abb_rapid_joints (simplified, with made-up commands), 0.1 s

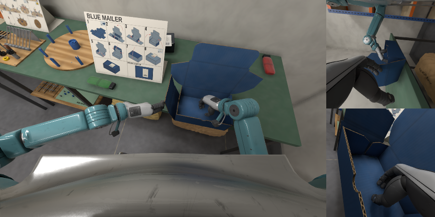R joints -4 14 -3 123 21 -75 -11, 391 -211 818, 0 0 -100, 92 38 0, 29, tips 15 25 124, 21 69 126, 4 69 125. L joints 30 52 -67 127 22 -16 -24, 374 45 905, 65 -35 -67, 14 93 -35, 70, tips 15 -4 124, 21 -90 125, 4 -89 125. Torso joints 333. Base. Head 0 63. Camera 120 1 1369, 45 0 -89, 0 -100 0
T_ROB_R: MoveAbsJ [-3.9,13.7,-3.4,122.5,21.2,-74.9,-11.3], v10, fine, tool0;
T_ROB_R: g_MoveTo 28.8;
T_ROB_R: Set_thumb [15.2,25.0,123.9];
T_ROB_R: Set_index [20.8,68.7,125.5];
T_ROB_R: Set_middle [4.5,68.8,125.2];
T_ROB_L: MoveAbsJ [29.8,51.6,-66.6,126.6,22.1,-16.4,-23.7], v10, fine, tool0;
T_ROB_L: g_MoveTo 70.2;
T_ROB_L: Set_thumb [15.5,-3.8,124.5];
T_ROB_L: Set_index [21.4,-89.6,125.5];
T_ROB_L: Set_middle [3.8,-88.5,124.9];
Set_torso [333.4];
Set_base [0.0,0.0,0.0];
Set_head [0.0,63.0];

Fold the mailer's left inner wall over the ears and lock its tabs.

T_ROB_R: MoveAbsJ [-3.7,13.6,-4.0,120.7,20.3,-75.1,-11.5], v80, fine, tool0;
T_ROB_R: g_MoveTo 33.6;
T_ROB_R: Set_thumb [15.3,25.1,124.5];
T_ROB_R: Set_index [21.0,77.4,127.3];
T_ROB_R: Set_middle [4.5,69.0,125.2];
T_ROB_L: MoveAbsJ [31.0,46.4,-66.5,127.0,23.2,-19.3,-22.2], v300, fine, tool0;
T_ROB_L: g_MoveTo 71.2;
T_ROB_L: Set_thumb [15.4,-3.1,124.6];
T_ROB_L: Set_index [21.4,-90.2,125.7];
T_ROB_L: Set_middle [3.8,-90.5,124.8];
Set_base [-0.1,-0.1,0.0];
Set_head [0.0,62.9];
